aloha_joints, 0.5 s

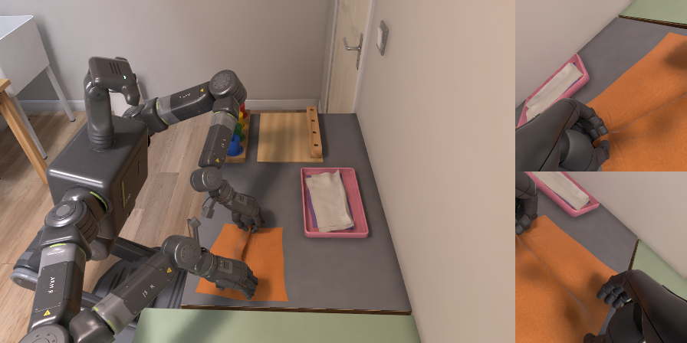R joints 107 71 -93 131 61 -66 57, 473 -234 29, 0 3 -100, 98 19 1, 53, tips 15 13 125, 21 81 126, 4 81 125, -13 81 122, -28 84 109. L joints 126 9 -113 114 65 -77 115, 475 -28 14, 2 1 -100, -100 -6 -2, 8, tips 17 -42 120, 21 -65 124, 4 -66 124, -13 -66 122, -28 -69 109. Torso joints 135. Base. Camera 633 -726 891, -12 73 -67, 99 14 -4
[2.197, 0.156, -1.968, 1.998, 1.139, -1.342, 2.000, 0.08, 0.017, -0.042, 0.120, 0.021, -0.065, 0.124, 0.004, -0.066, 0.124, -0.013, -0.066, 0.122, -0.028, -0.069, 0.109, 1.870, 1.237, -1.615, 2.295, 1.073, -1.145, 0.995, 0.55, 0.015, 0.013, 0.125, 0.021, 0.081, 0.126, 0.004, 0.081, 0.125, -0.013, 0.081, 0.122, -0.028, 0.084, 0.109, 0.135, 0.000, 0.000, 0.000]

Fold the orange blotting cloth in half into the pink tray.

[2.195, 0.155, -1.969, 1.999, 1.142, -1.340, 1.999, 0.00, 0.017, -0.052, 0.118, 0.020, -0.053, 0.122, 0.004, -0.060, 0.122, -0.013, -0.060, 0.122, -0.027, -0.063, 0.109, 1.871, 1.238, -1.614, 2.295, 1.073, -1.145, 0.995, 0.56, 0.015, 0.013, 0.125, 0.021, 0.081, 0.126, 0.004, 0.081, 0.125, -0.013, 0.082, 0.122, -0.027, 0.084, 0.109, 0.135, 0.000, 0.000, 0.000]
